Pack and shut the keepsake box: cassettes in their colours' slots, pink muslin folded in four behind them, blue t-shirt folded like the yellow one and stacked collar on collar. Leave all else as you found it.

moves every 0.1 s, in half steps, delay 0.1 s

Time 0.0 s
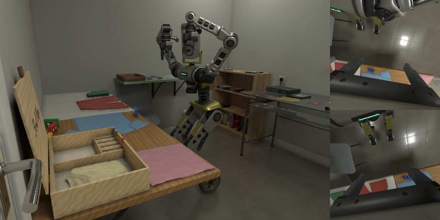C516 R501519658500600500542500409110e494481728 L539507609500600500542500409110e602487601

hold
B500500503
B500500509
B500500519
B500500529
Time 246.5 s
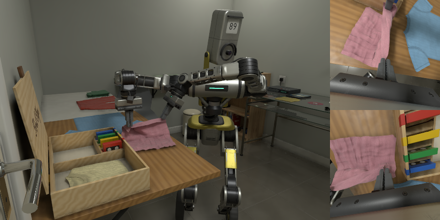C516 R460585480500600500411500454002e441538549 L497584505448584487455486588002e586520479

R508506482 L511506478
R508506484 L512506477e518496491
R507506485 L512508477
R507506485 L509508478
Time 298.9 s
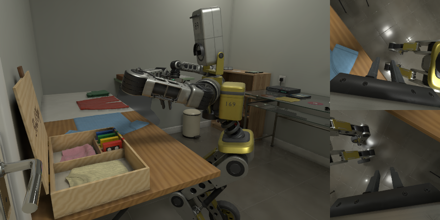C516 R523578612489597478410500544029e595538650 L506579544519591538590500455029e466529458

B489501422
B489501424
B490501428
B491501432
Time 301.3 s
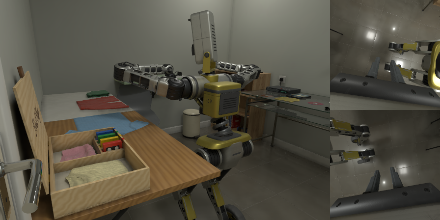C516 R571579646479597488449500586029e650538642 L519578598536591521550500414029e436529552

B557500499
B550500500
B541500500
B530500500
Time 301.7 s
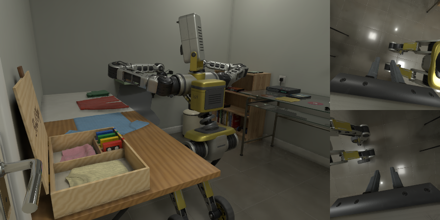C516 R558579669479597488449500586029e639538661 L506579621536591521550500413029e425529571

B518500500
hold
B501500504
B500500510
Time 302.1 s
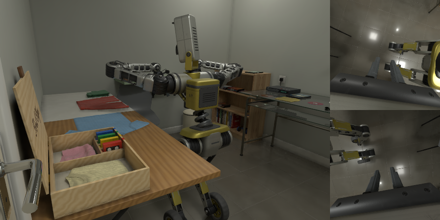C516 R555579673479597488449500586029e636538666 L504579625536591521550500413029e422529575

B502500517
B504500523
B505500530
R498500499 B506500536
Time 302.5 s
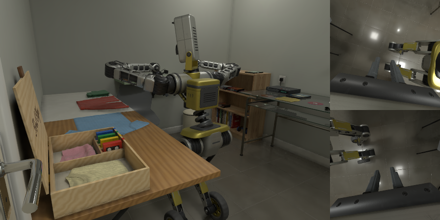C516 R549578674480597486444500583029e629538673 L500578624535591523555500417029e422529568

B506500542
B507501548
B507501553
L499500497 B508500558
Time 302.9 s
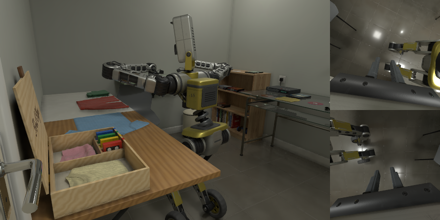C516 R533578676482597484434500575029e611538686 L492578619531591528566500425029e422529552

B509500563
L500500500 B509501567
R498500499 B510501570
B510501574
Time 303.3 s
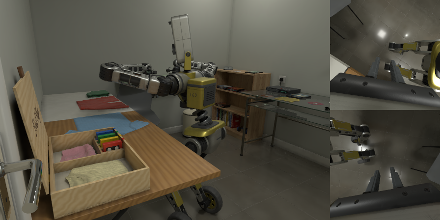C516 R510578674485597480420500560029e584538701 L481578610525591533580500439029e426529530

B510501577
B511501579
B511500580
B511500582
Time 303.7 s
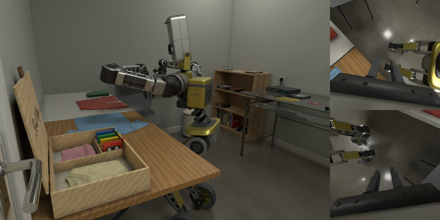C516 R484578667491597478408500539029e549538710 L471578598517591539592500460029e437529506

R500500500 B511501583
B511501582
B511501582
B511501581
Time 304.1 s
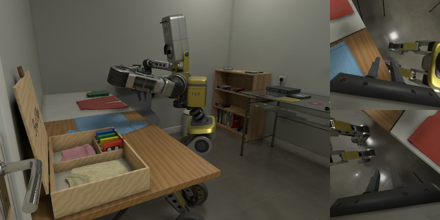C516 R459579652497597476401500515029e510538710 L464578582506591542599500485029e454529485

B511501580
B511501577
B511501575
B510500572
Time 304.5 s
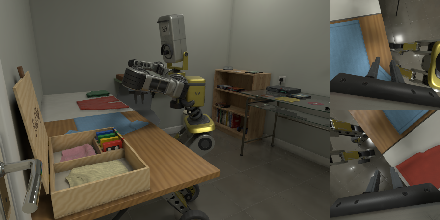C516 R439579632503597476400500490029e475538701 L461578565496591542600500509029e475529469

B509500568
B508501564
B508501559
B508500555
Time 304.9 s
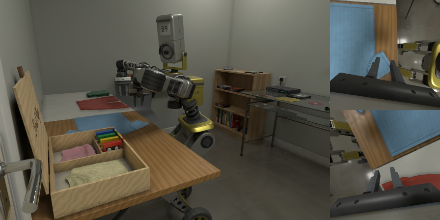C516 R426579612508597477405500470029e448538688 L461578551487591540595500530029e494529460

R499500502 B507500550
B506500544
B505500538
B504500532
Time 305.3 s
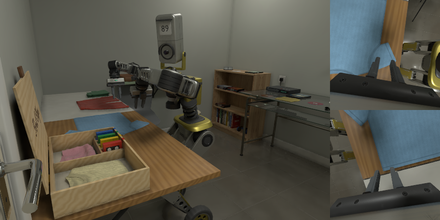C516 R420578596511597478410500456029e431538675 L464578541482591538590500544029e509529456

B504500525
B503500519
R499500502 B502500513
L499500502
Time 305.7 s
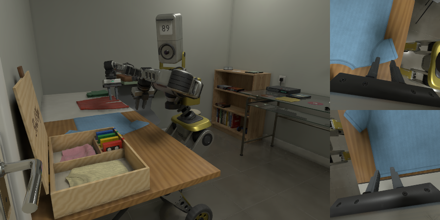C516 R417579588512597479414500449029e424538669 L465578537479591536587500550029e515529455

hold
hold
hold
R500506506 L500506506
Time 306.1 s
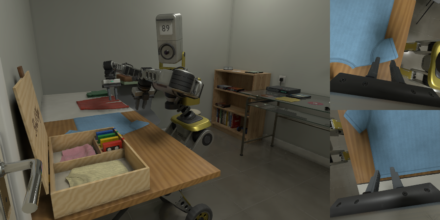C516 R417578588512597479414500449029e424538669 L465578537479591536586500550029e515529455

R502514513500502500500 L501512515500502500500
R504522520 L505520523
R506528525500502500500 L505528529500502500500
R504534527500504500500 L503532528500504500500
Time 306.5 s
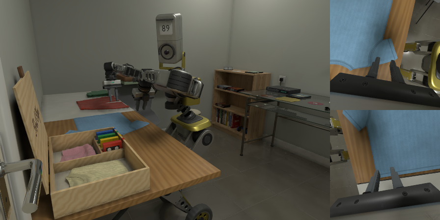C516 R418582591512597479413500450029e428541673 L466582540479591536587500549029e510530457

R505536525500504500500 L504534527
R504536520500504500500 L503534524502502501500
R505536518500504500500 L503534522502504501500
R504536514 L503536518
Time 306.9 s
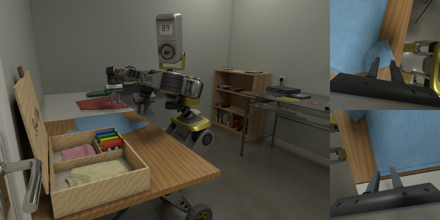C516 R419591597511597478412500453029e432545678 L467591547480591538588500547029e504533459

R503538511 L501538515
R503540511 L502538513e478512510
R503538509 L503538511
R503530505500502500500 L501532509
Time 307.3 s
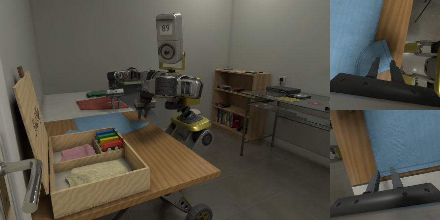C516 R420600599511597478412500453029e435547680 L467599550480591538589500546029e498536461

R501520503 L501522504
R501510503 L499510502
R500504500
hold
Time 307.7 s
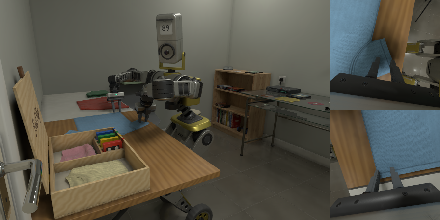C516 R420603600511597478411500454029e436548680 L467602551480590538589500546029e497538462

hold
hold
R500502500 L500502500
L500504500
R500504500 L500506500
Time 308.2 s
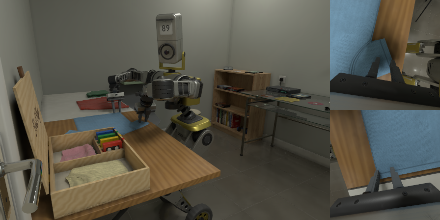C516 R420603600511597478411500454029e435548680 L467603551480590538589500546029e497539462

L500506500
R500502500
R500504500 L500502500
L500504500
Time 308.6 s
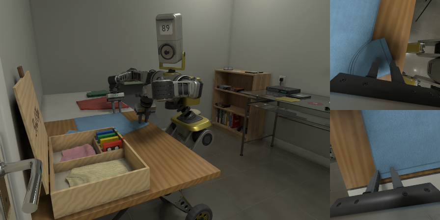C516 R420604600511597478411500454029e435548680 L467603551480590538589500546029e497539462

R499502502 L500504500
R499502502500500500497 L499504502500500500497
R500504500500500500496 L499504502500500500509
R500504500
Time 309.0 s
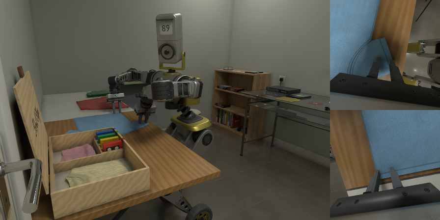C516 R420604600511597478411500454025e436548680 L467604551480590538589500546028e496540462

R500502500500500500503 L500504500
R500504500
R500504500500500500496 L500506500500500500497
R498502499 L498506499
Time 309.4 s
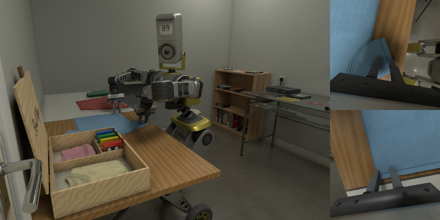C516 R420605600511597478411500454024e436548680 L467604551480590538589500546025e496540462

R496504499500500500496 L497506497498500499495
R496504499 L495506496
R496504499500500500496 L495506496498500499496
hold
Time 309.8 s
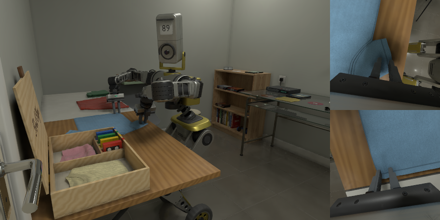C516 R419605599511597478411499454016e435548680 L466604550480591538589500546017e496540462

R496504499501500498496 L495506496500500500496
R494504498
R494504498502500501497 L495506496498500499496
R494506498 L493508496
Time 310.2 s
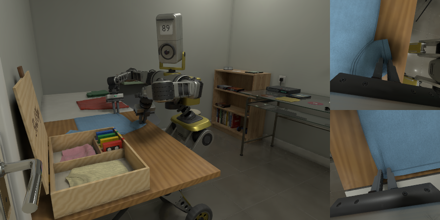C516 R418605599511597479411500454009e434548679 L466604550480590538589500546009e497540462

R497504497500500500495 L493506496500500500495
R493504496 L493506496
R493504496 L493506496
R494504498 L493508496
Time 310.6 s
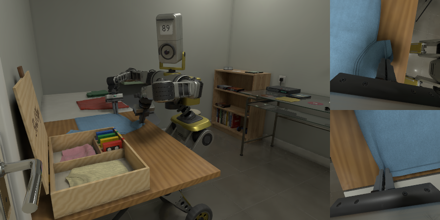C516 R417605598511597478411500454004e433547679 L465604550480590538589500546002e497540461

hold
hold
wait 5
R496502499 L495502496
R494496498 L493498496
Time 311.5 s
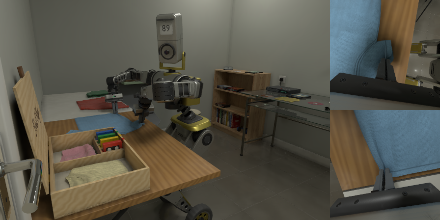C516 R417605598511597478411500454004e433547679 L464604549480590538589500546002e497540461

R495490496 L491490495
R493484496 L491484495498500499500
R491480495 L489480494
R491480495 L487476494
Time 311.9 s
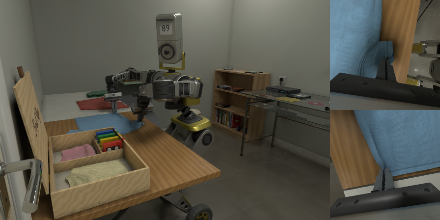C516 R415601598511597478411500454004e432547678 L462601548481591537589500546002e498538461

R490482492501498498500 L484472491
R490484492503498497500 L481470487
R487488494504500493500 L478470489
R487490494506500489500 L477472488
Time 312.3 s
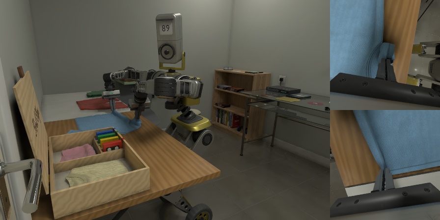C516 R413598596515597481412505454004e429545675 L458594546481591537589500546002e499535461

R487492494506500489500 L477472486498498499500
R490494492506500489500 L477474486499498497500
R490494492506500489500 L475474487501500496500
R489496494506500489500 L473474485504500493500
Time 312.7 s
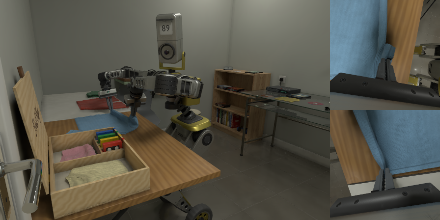C516 R410596594523596485412514454004e424543670 L452588543483591538588498547002e500533461

R489496494506500489500 L473474485504500493500
R491498495506500487500 L471476484504500493500
R492500493506500489500 L472478482505500491500
R491500495506500489500 L470482482505500491500
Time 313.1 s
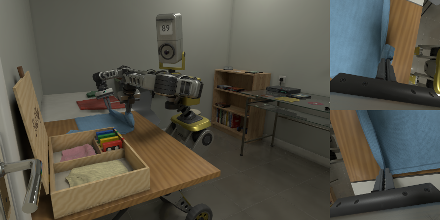C516 R408596593531594489414523455004e421542665 L447583539488591541588491546002e499534461

R491502495506500489500 L470488484504500493500
R491504495506500489500 L470494484504500493500
R493504496506500489500 L470500482503500490500e487500508
R493502496506500489500 L470506482503500490500
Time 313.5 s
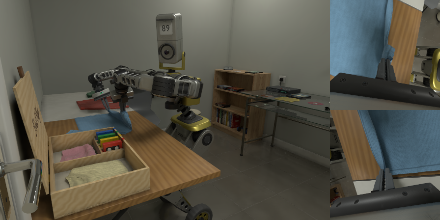C516 R406596592539592493416532456004e417542661 L440581535494590544587484546002e497535463

R493504496506500487500 L470512484504500493500
R493504496508500488500 L468516481504500493500
R493504496508500490500 L470518482505500491500
R492504498506500489500 L470520482505498491500
